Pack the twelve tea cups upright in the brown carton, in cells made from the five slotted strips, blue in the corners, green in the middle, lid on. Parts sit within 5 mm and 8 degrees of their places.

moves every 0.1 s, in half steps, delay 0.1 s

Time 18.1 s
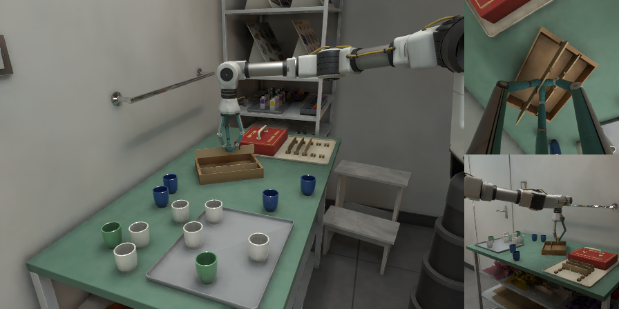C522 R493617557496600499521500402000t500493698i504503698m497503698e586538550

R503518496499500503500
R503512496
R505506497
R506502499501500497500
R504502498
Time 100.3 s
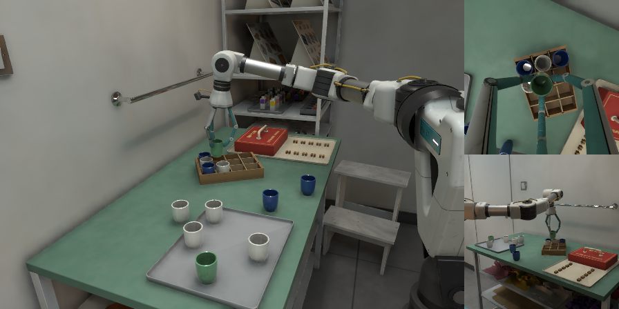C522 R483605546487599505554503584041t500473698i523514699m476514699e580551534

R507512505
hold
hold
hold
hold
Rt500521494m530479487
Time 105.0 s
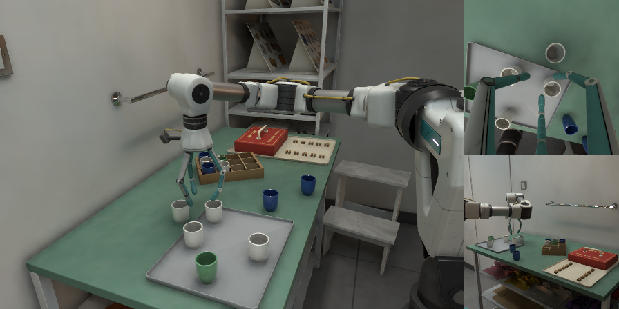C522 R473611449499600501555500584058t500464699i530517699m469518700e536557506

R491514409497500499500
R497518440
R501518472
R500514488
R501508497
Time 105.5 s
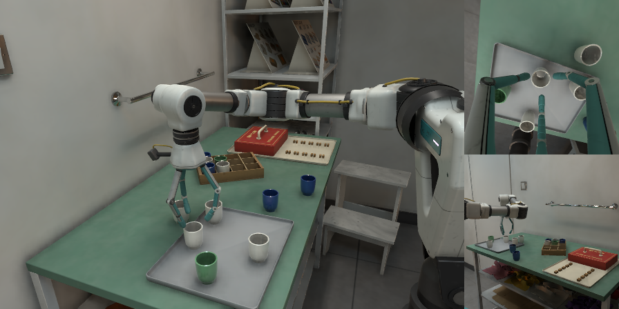C522 R471615434500600500555500584058t500464699i530517699m469518700e530559499

R501504497500500500500
hold
hold
hold
R501514497
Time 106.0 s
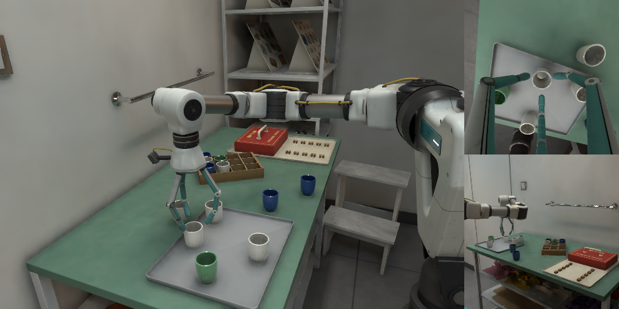C522 R471616434500600500555500584058t500464699i530517699m469518700e530559498

R501528497
R501536497
R502530499t500503500i498499500m503498500
R502520499t500505500i496498500m505497500
R501514497t500505500
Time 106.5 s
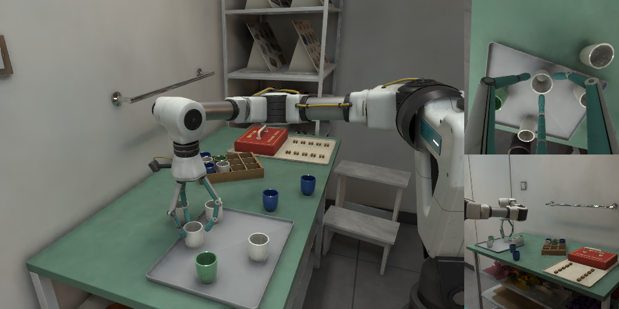C522 R471622434500600500555500584053t500467700i529516699m472516700e531562499

R501506497t500505500i496498500m505497500
Rt500505500i496498500
Rt500501500i500500501m501499500
Rt500506498i492495498m509495497
Rt500514496i481489494m520489494
R502494499t500520494i474485491m526485491
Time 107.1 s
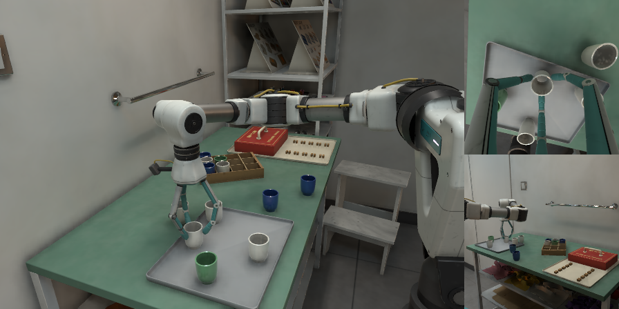C522 R471624434500600500555500584043t500473699i525514699m476514699e531563499

R502470499
R503442505t500517495i475487491m524486491
R505416529i476487492
R507406558t500516496m523487492e523442538
R509416591e540436556
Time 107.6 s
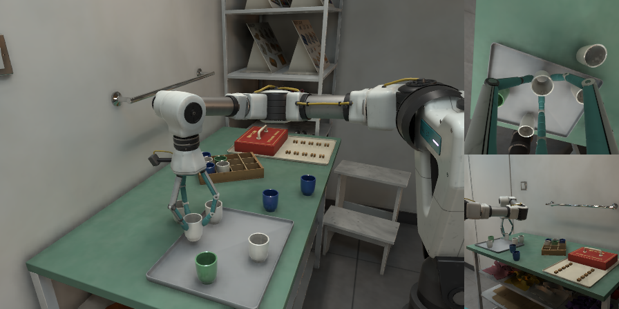C522 R471614437500600500555500584041t500474698i525514699m477513699e532556501

R510436613e553448564
R510460627
R510474631
R511486633t500515496i477488492
R511492633m523488492
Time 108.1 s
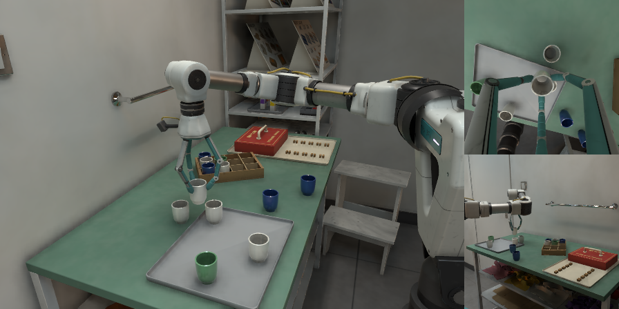C522 R473603462500600500555500584041t500474698i525514699m477513699e545549515

R510496634502500499500
R510496634i476488492
R510496634
R511496633
R512498635
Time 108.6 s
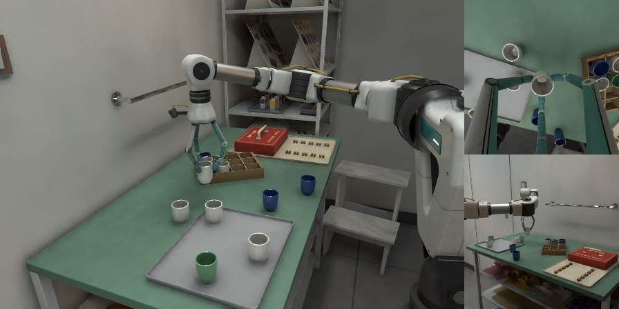C522 R475603492500600500554500584041t500474698i525514699m477514699e558549524

R512498635
R512498635
R511496633
R511496633
R510496634
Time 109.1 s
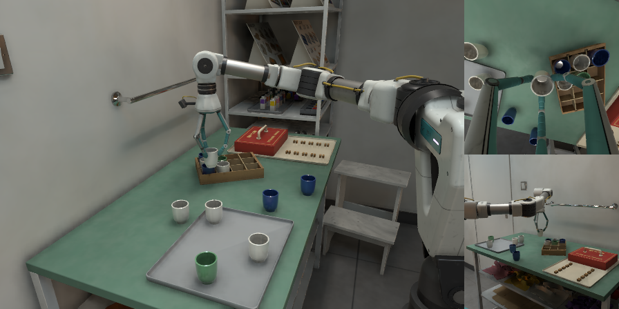C522 R478603522500600500554500584041t500474698i525514699m477514699e566548528

R510498634
R511500633
R512502630
R512506621
R510512593
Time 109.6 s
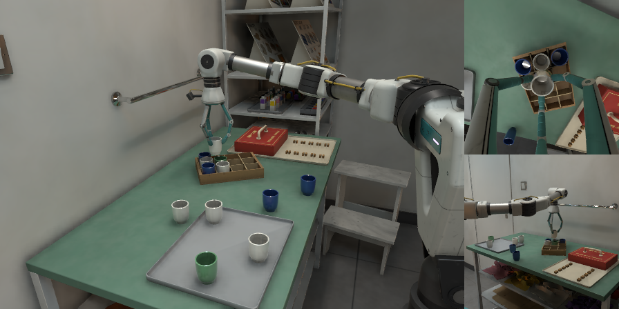C522 R480604551500600499555500584041t500474698i525514699m477514699e565546528

R506518561
R504516528
R502512508
R502506499
hold
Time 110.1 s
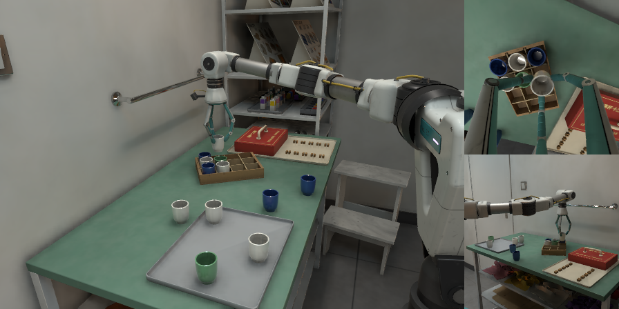C522 R481607562500600500554500584041t500474698i525514699m477514699e563547527

hold
hold
R504518495
R504538495i475489492m524488492
R504558495
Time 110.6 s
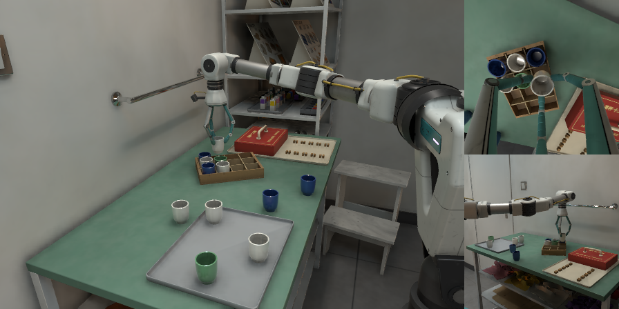C522 R481611562500600500555500584041t500474698i524514699m477514699e564548528

R503560496
R503556496
R503546496t500511497i481491494m519491494
R503532496t500504499i494497498m506497498
R503520496t500499500i501500500m499500500
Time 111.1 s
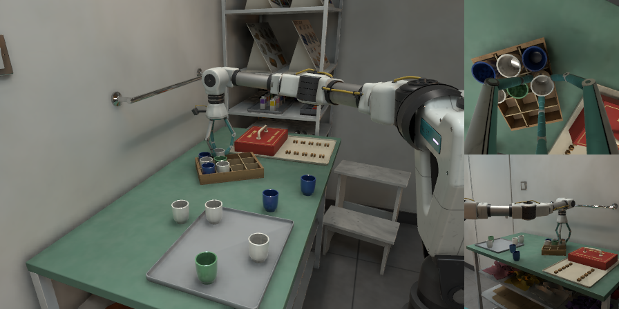C522 R481623562500600500555500584042t500474698i525515699m476514699e565553528

Rt500499500i501501500m499500500
Rt500498500i501501500m499501500
Rt500498500i501501500m499501500
Rt500494500i504503500m495503500
Ri504502500
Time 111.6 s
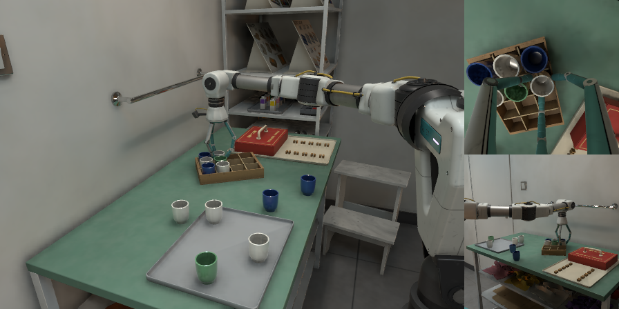C522 R481624562500600500555500584050t500470698i528517699m473516699e565554528

Rt500496501
Rt500498501
R501492497
R503474496t500499500
R501452490
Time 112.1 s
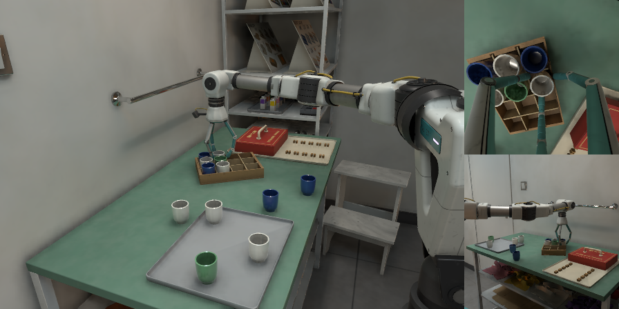C522 R481623562500600500555500584057t500465699i530518699m470518699e565553528

R503436460
R503436426
R504448395
R506464378
R507480371e513500507
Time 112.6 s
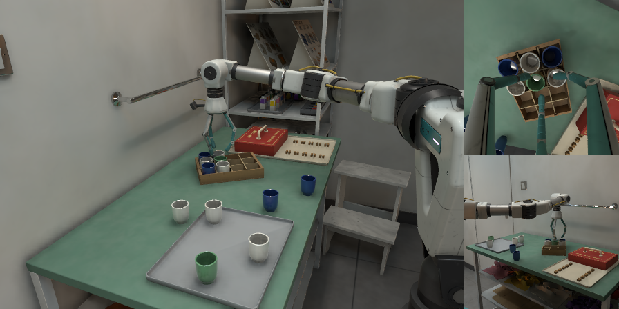C522 R481612547500600501555499584058t500465699i530518699m470517699e569551530

R508488368497500499500e509502504
R506492369
R505494367
R505498367
R505498367
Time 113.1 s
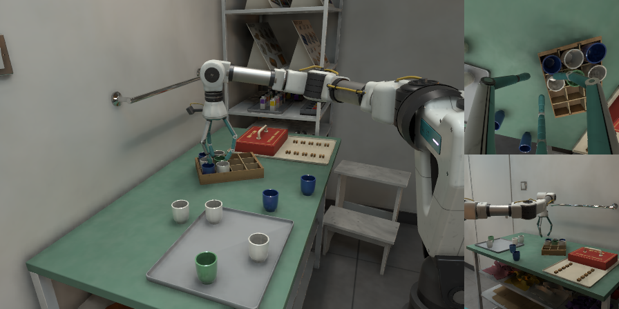C522 R482611519500600501554500584058t500465699i530518699m470517699e569551530

R506498369
R505496367
R505496367
R505498367
R506500369
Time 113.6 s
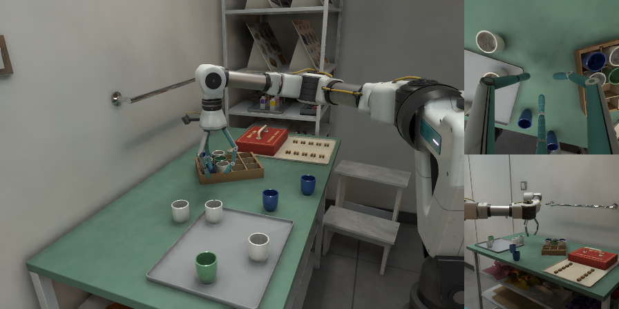C522 R482611491500600500555500584058t500465699i530518699m470517699e562553527

R506502369e452504471
R506504374
R506508385
R505514413
R504520445
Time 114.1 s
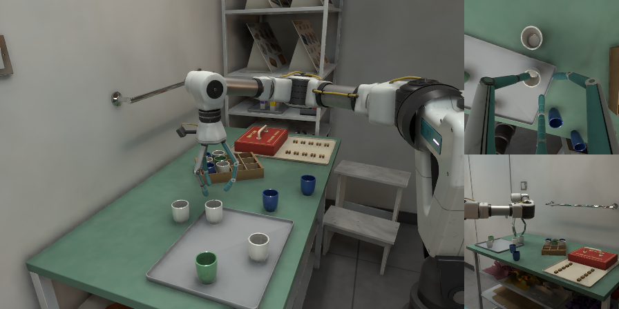C522 R483613465500600500555500584058t500465699i530518699m470517699e551554520

R503518473
R503514489
hold
R501502497
hold
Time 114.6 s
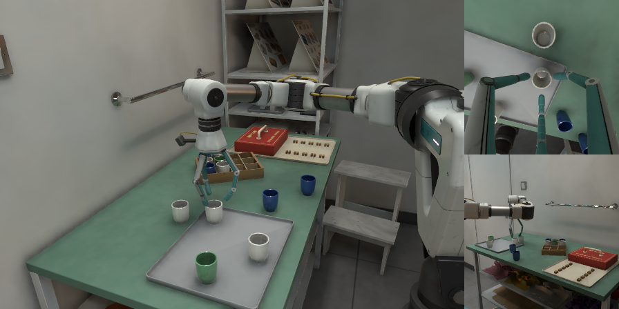C522 R483616462500600500555500584058t500465699i530518699m470517699e550556519

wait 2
R501514497
R499530498501500502500
R499536498
R501530497t500502500i499499500m502499500
R501520497t500505500i497498500m504498500
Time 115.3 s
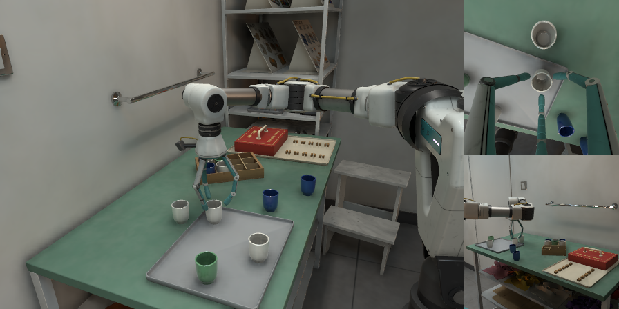C522 R482621462500600500555500584058t500465699i530518699m470517699e550558519

R501512497
R501506497t500505500i497498500m504498500
Rt500505500i497498500m504498500
Ri497498500m504498500
Rt500499500i497498500m499500500
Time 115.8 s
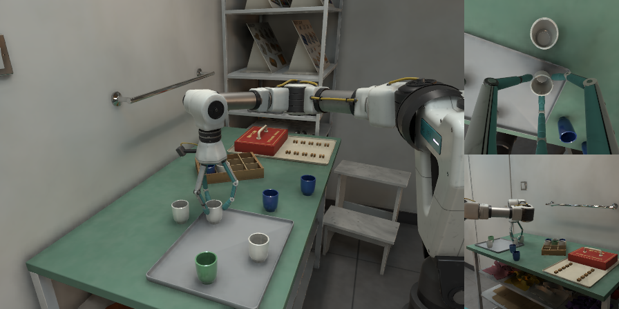C522 R482623462500600500555500584046t500472699i526515699m475515700e551559519

Rt500505499i494497499m507495498
R502494499t500515496i483490495m519489494
R503474501t500524493i472484490m530483490
R506450511t500523493i471483489m530483489
R510434540t500520494i472485490m527483490
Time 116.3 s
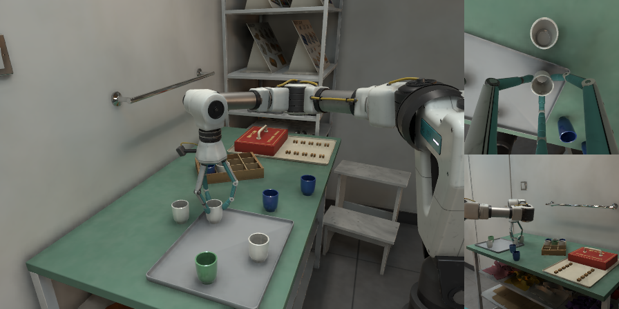C522 R482621462500600500555500584041t500475699i525514699m476515699e551558519

R519430572t500518495i475487492m524485492
R524442598t500516495i477488492m523486492
R528454613i478488493m522486493
R529466619t500515496m522487493
R531474622i476487492
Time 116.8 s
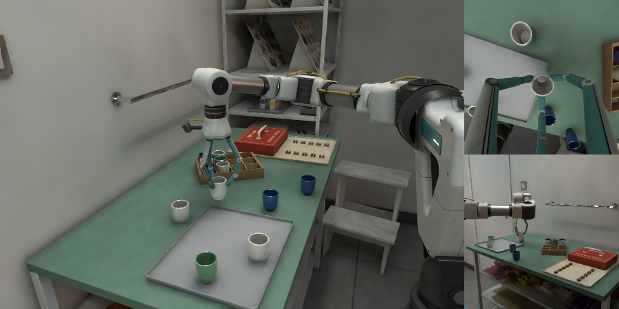C522 R487609480499600500555501584041t500475698i525514699m476515699e563553527

R531480622t500516496m523486492
R531482622502500499500
R531484622
R531486622e560488522
R531488622e558488518
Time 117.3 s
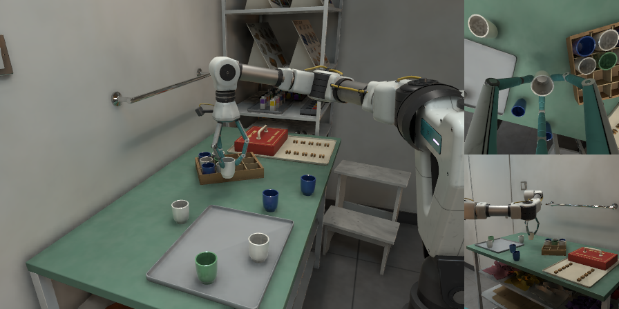C522 R493606507500600500554500584041t500475698i524514699m476515699e578551533

R530488621
R529492616t500515496i476488492m523487492
R526498606
R521506580
R514512550
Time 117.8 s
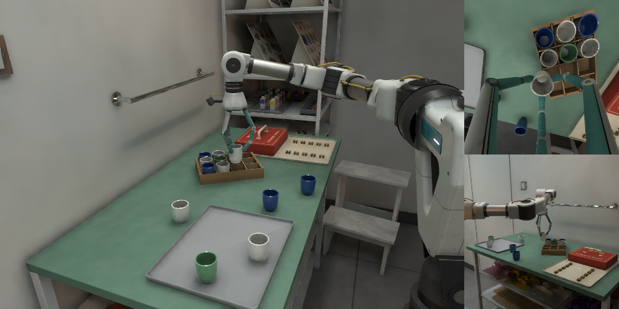C522 R499605533500600500555500584041t500475698i524514699m476515699e588549536

R508514523
R503510505
R502504499
R501500497
hold
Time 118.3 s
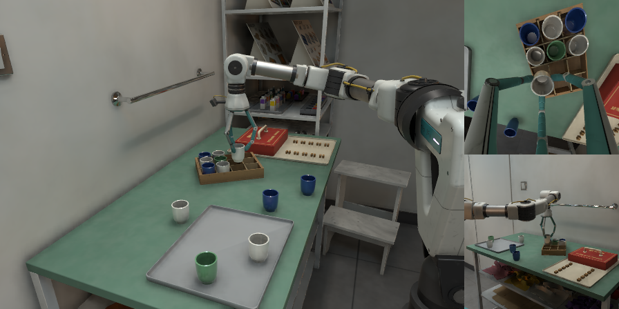C522 R501608538500600500555500584041t500475698i524514699m476515699e589550536

hold
R502518495
R502538495
R502556495
R501560497
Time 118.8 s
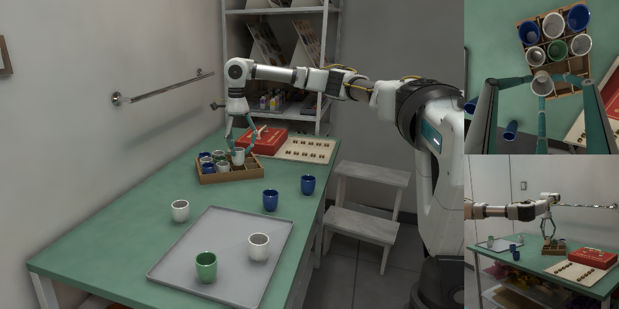C522 R500613538500600500555500584041t500475698i524514699m476515699e589552536

R501556497i475489492m524488492
R503548496t500511497i481492494m518491494
R503534496t500504499i494497498m506497498
R503518496t500499500i501500500m499500500
R501506497t500498500i501500500m499500500
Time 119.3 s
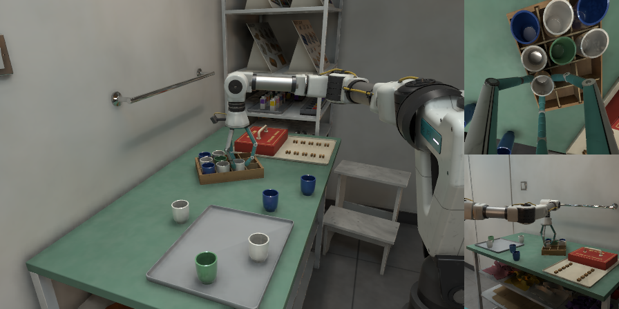C522 R500624537500600500555500584044t500474698i525515699m475516699e590554536

Rt500498500i501501500m499500500
R502500499t500498500i502501500m499501500
Rt500495500i504503500m496503500
Rt500494500i504502500m496502500
Rt500495501
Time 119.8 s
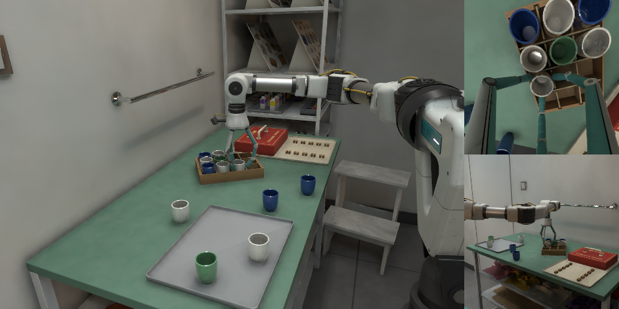C522 R500624538500600500555500584054t500468698i530518699m471518699e590554536

R501492497
R502472495
R499448487
R496434452
R491438414
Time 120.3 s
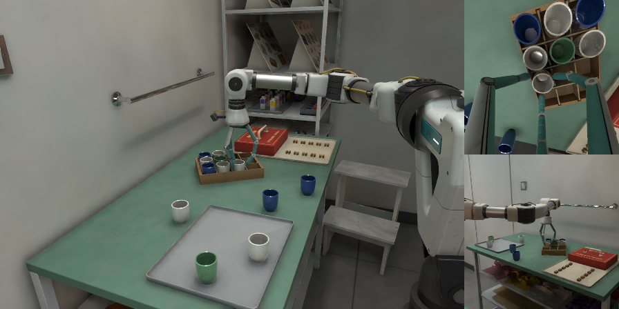C522 R500618535500600500555500584057t500465699i530518699m470518699e590553536

R486452382e467488493
R484468367
R483482361
R486490357
R486494357
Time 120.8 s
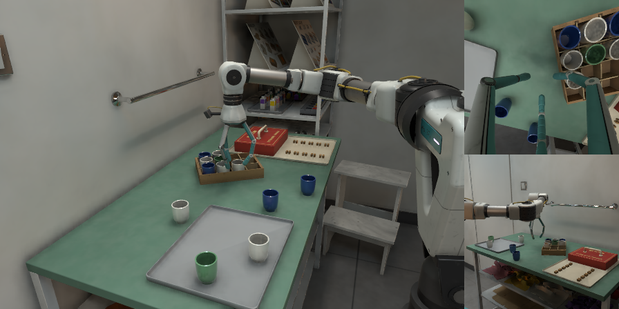C522 R496611508500600501555499584057t500465699i530518699m470518699e580552534

R486496357
R484496358
R484498358e425504468
R485498360
R485498360
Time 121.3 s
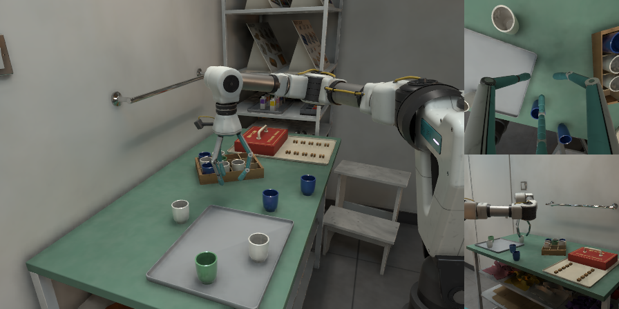C522 R492611478500600501555499584057t500465699i530518699m470518699e564553527

R485496360
R484498358
R484498358
R486498357
R487498359
